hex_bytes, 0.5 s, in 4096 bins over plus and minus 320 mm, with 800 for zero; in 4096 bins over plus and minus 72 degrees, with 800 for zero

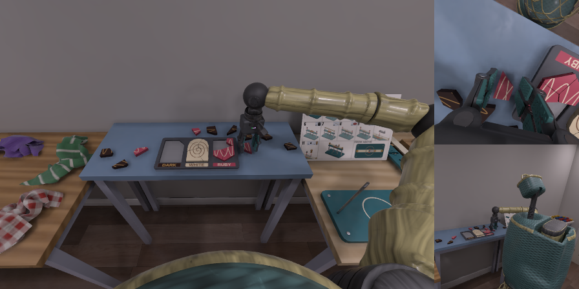R 131 529 546, 0 100 0, -99 0 -14, 47. Head -16 44. Camera 566, 0 69 72, 100 0 0

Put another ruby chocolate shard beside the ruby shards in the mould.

7FE80383880080080094C800800
